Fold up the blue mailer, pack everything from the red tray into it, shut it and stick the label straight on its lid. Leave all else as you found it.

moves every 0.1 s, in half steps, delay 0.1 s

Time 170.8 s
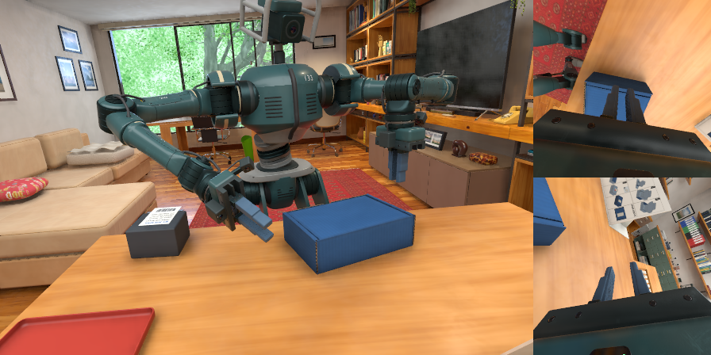C517 R493562369566533432499410456028e403511443 L576562428500600500535500406014e626513483

R407496521483532512500
R419498522487528513500
R433500521491524511500
R448498517494518508500
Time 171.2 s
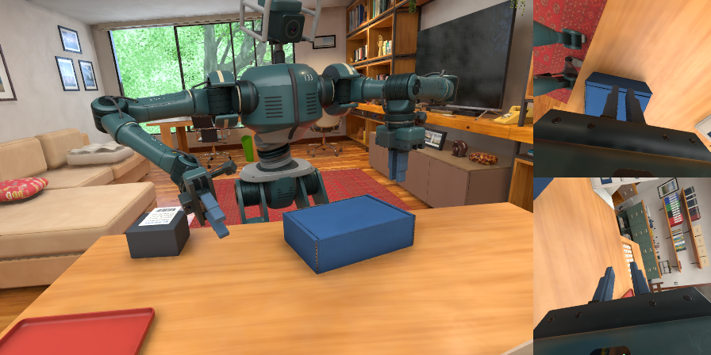C517 R472561374543529415499405468028e392511458 L576562428500600500535500406014e626513483

R466500514498512506500
R484502508499508504500
R496500502
hold
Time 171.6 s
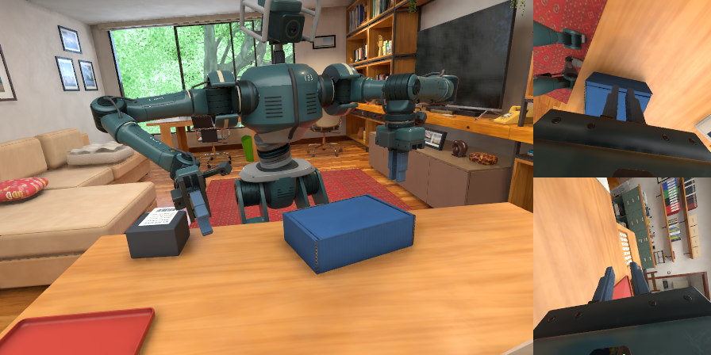C517 R467561377537529412500405469028e390511461 L576562428500600500535500406014e626513483

hold
B499500500
B493498500
B484496500
B473494500
B464491500
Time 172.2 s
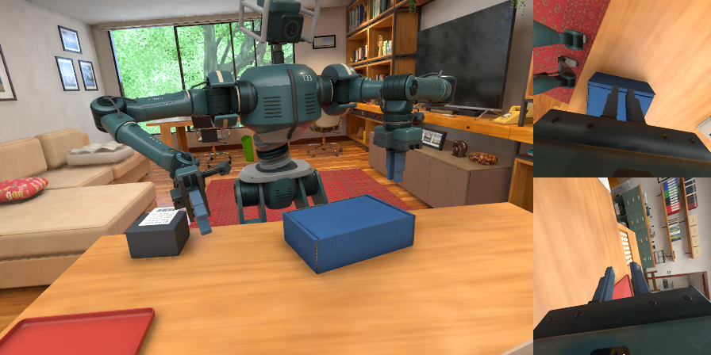C517 R464561380537529412500405469028e387511467 L574562432500600500535500406014e623513489

R499498502 B455489501
B448487501
B443486500
B439485500
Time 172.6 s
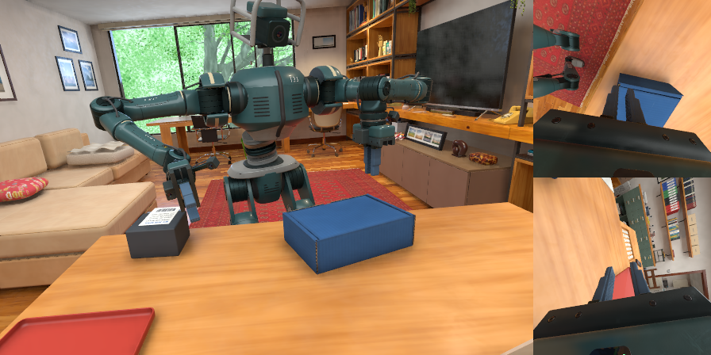C517 R455561396537529412500405469028e378511480 L565562448500600500535500406014e615513503

B438485501
B437485501
B438485501
B440485500
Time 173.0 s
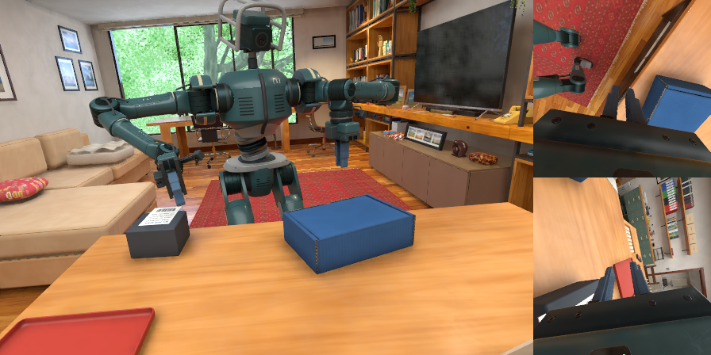C517 R439561423537529412500405469028e360511511 L548562475500600500535500406014e596513534

B444486500
B449488501
B457490501
B465492500
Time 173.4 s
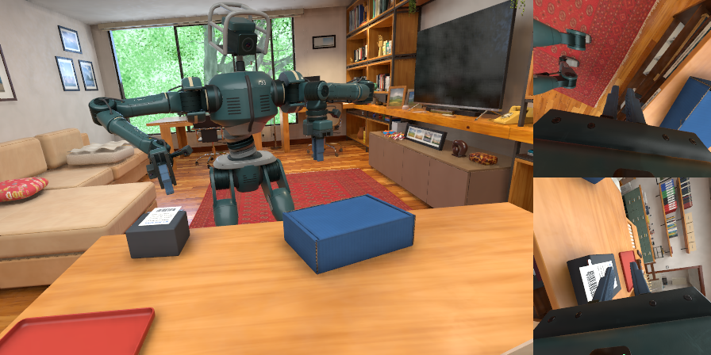C517 R426561445537529412500405469028e348511531 L536562497500600500536500407014e584513554

B474494500
B484496500
hold
hold
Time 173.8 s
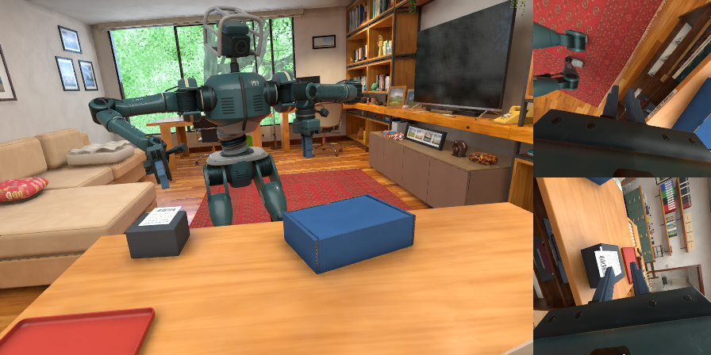C517 R421561454537529412500405469028e344511538 L530562506500600500536500407014e580513561

hold
hold
hold
hold
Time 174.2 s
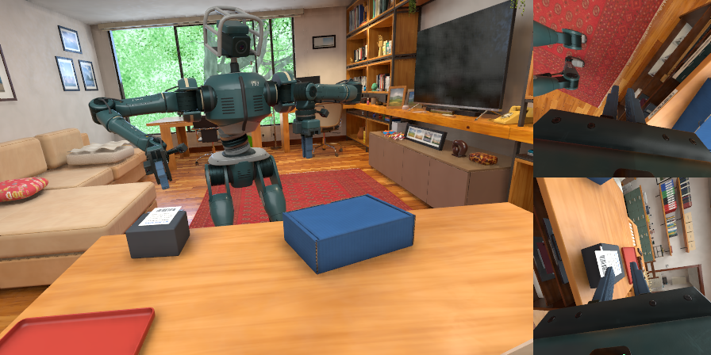C517 R421561453537529412500405469028e344511537 L531562505500600500536500407014e580513561

hold
R500522497496500499500
R497544495492500501497
R497556495490500500500
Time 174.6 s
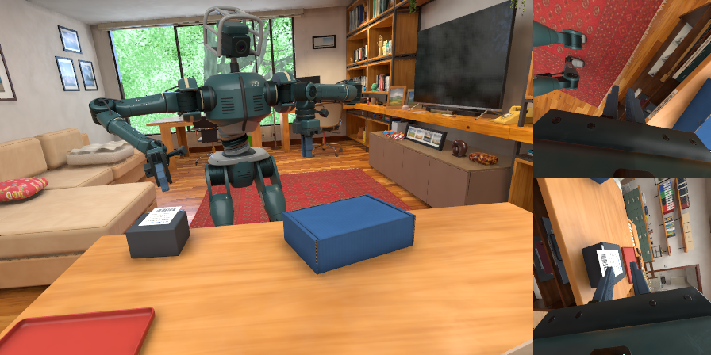C517 R421566453537526411501404472027e345513535 L530562505500600500536500407014e580513561

R498556493490500500500
R504546485491498498500
R507532478493500499500
R510518472
